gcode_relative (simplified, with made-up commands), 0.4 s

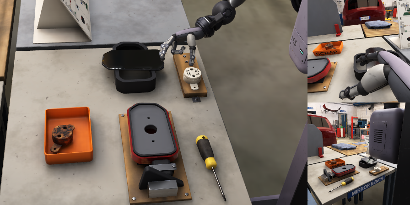R 345 -244 108, 36 73 -58, 90 -44 1, 72, tips 13 -3 105, 20 82 106, 5 82 105, -9 34 55. Base. Camera 665 870 969, -17 -73 -67, -98 18 6

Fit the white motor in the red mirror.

G91 G1 X-52.4 Y-26.8 Z-27.1 A0.4 B0.0 C2.6 S72.0
